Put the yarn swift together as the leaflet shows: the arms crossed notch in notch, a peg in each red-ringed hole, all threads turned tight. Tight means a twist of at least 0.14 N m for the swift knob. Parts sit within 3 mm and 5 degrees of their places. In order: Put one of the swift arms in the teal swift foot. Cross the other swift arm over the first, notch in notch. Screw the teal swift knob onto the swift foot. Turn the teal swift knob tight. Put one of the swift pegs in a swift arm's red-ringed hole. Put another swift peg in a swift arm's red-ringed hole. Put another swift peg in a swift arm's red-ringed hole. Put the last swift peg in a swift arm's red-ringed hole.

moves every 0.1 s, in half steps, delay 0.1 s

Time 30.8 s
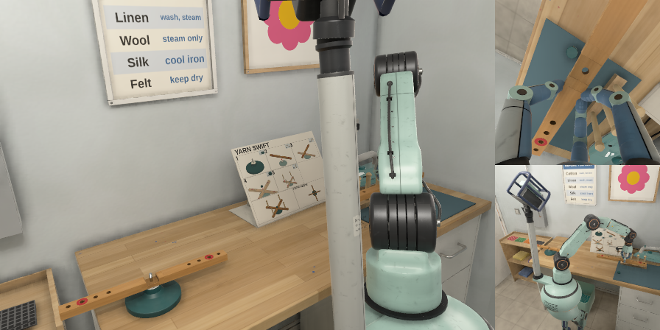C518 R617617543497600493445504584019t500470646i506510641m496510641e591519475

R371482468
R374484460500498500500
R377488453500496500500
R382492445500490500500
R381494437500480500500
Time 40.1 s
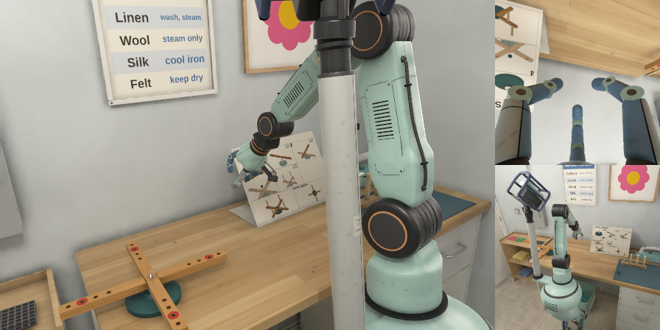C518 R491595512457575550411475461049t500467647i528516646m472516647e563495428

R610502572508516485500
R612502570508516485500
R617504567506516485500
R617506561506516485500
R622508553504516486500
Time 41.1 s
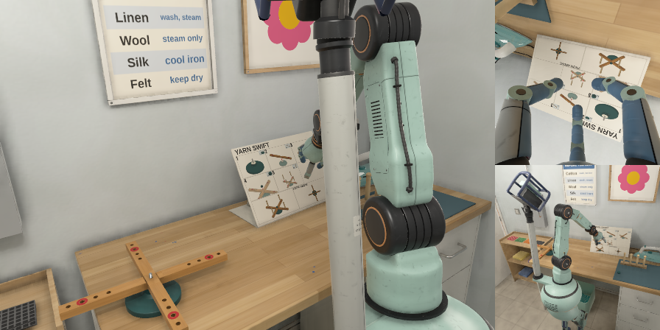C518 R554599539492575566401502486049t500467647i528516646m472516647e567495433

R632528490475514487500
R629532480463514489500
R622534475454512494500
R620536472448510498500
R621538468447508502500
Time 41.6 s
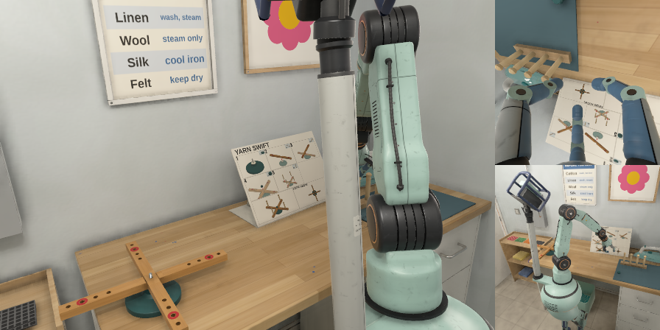C518 R587607535507589545401510496049t500467647i528516646m472516647e571497440

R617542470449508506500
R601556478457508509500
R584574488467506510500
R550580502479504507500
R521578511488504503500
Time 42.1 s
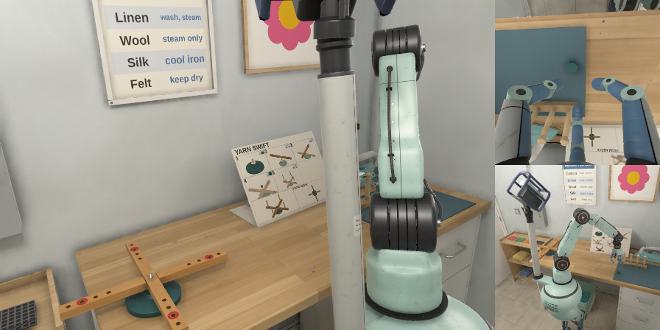C518 R616621527501600506400502499049t500467647i528516646m472516647e585507460

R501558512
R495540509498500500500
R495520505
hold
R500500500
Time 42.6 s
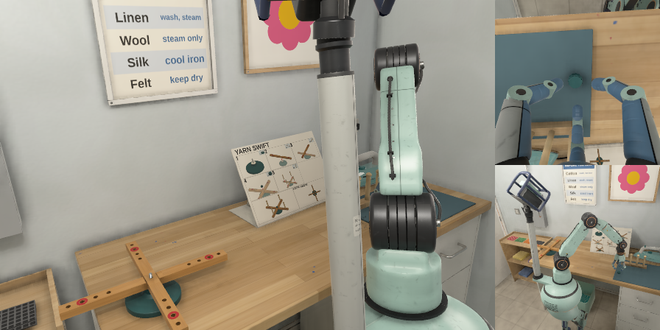C518 R618635529500600500400500500049t500467647i528516646m472516647e590515470

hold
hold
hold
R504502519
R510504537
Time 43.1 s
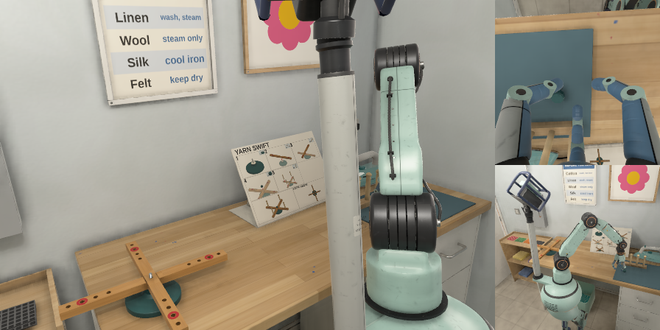C518 R618635529500600500400500500049t500467647i528516646m472516647e589515470

R514506552
R515506558502498500500
R512504550
R510502535
R506500519
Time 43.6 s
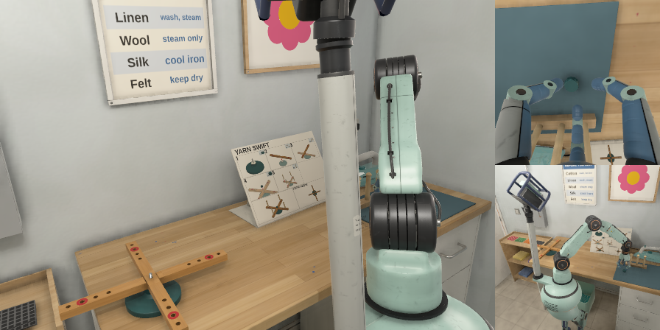C518 R621636542500600500400500499049t500467647i528516646m472516647e592522478

R501500506
hold
hold
R500518500
R502534500
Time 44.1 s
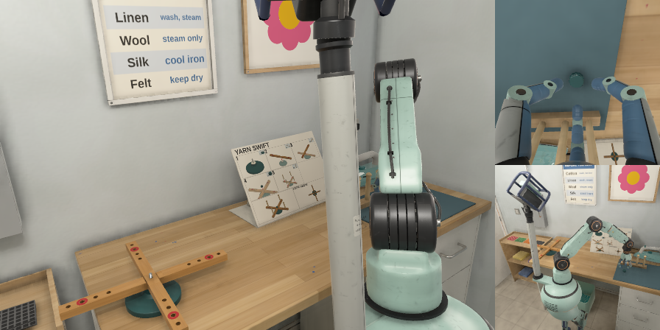C518 R622637544500600501400500499049t500467647i528516646m472516647e593524479

R502540500
R500536500t500504500i497498500m503498500
R500532500t500509498i490494497m510494497
R500526500t500503500i497499500m503498500
R500514500t500510497i488493496m512493496
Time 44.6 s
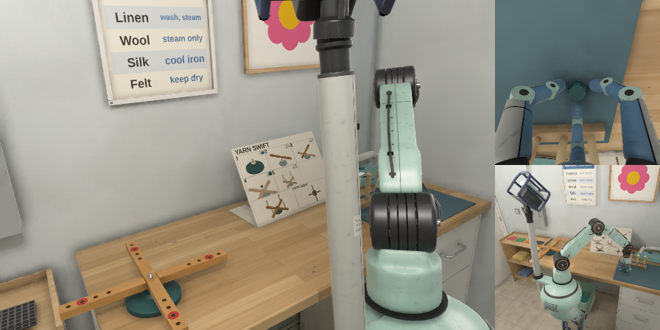C518 R622646544500600500400500499037t500473646i523513645m477513645e594528482

R500504500t500498501i503502502m497502502
hold
Rt500501502i500500502m501500502
Rm504498500
Rt500505500m505497500
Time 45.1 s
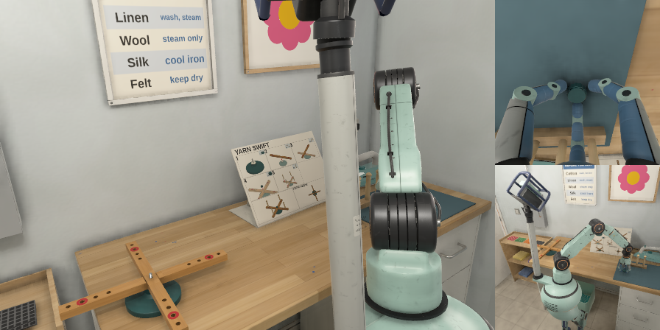C518 R622648544500600500400500499035t500475647i522513647m478513647e595529483

Rt500506500i496497500m505497500
Rt500506500i496498500m504497500
Rt500501500i496498500m501499500
Rt500507497i492496497m509495496
Rt500519490i478487486m524486485
Rt500530482i467480473m535479472
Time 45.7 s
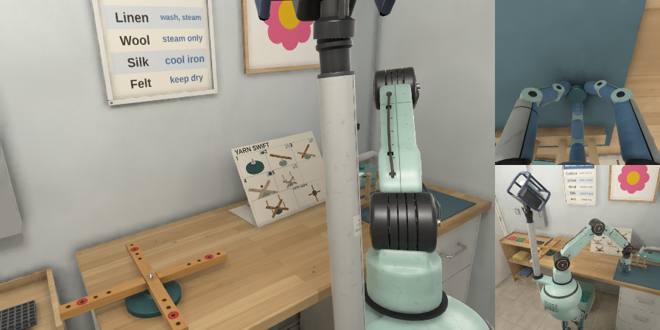C518 R622647544500600501400500499025t500479647i517510647m482511647e594529483

Rt500532479i464479469m537478468
Ri465479471
Rm535477470
hold
Rt500530481
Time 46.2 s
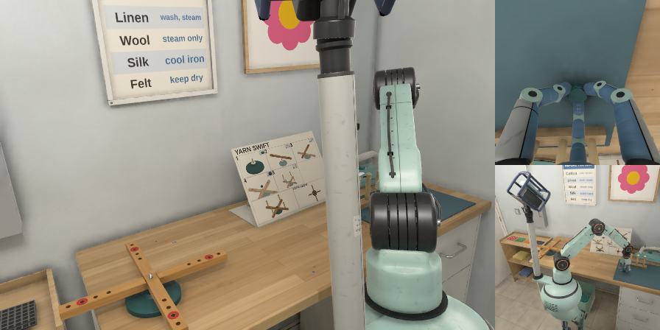C518 R622648544500600501400500499021t500481646i516510645m485511646e595529483

hold
R500488500
R500470500
R500456500
R500456500i466479471m534476469
R500466500
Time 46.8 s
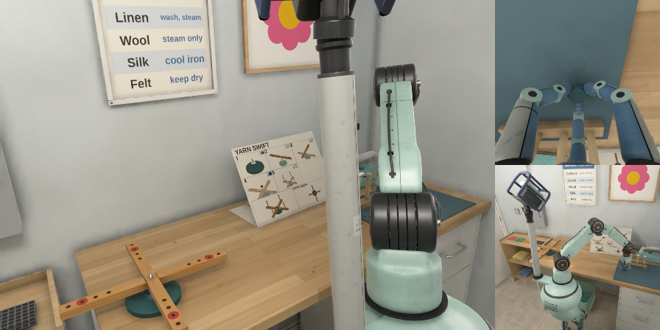C518 R622642544500600501400500499021t500481646i516510645m485511646e594526481

R500484500498500500500
hold
hold
hold
R496480500
